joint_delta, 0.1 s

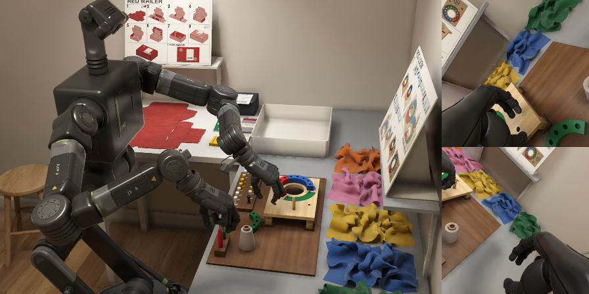R joints 34 67 -22 114 63 -75 22, 456 -351 210, 0 0 -100, 98 18 0, 30, tips 15 24 124, 23 69 126, 6 69 125, -10 40 66, -21 39 59. L joints 72 8 -85 84 33 -83 64, 531 -38 110, 4 18 -98, -98 18 0, 30, tips 15 -24 124, 24 -69 125, 6 -69 125, -10 -40 66, -22 -39 59. Torso joints 332. Base. Camera 767 -1459 1039, -23 86 -46, 97 23 -5

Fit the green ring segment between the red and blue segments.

R503499500501501497500499t500500500m500499500r500500500l499500500 L489462465509483512479501t500500500i500500500m500501500r500500499l500500499 T499 B500500500
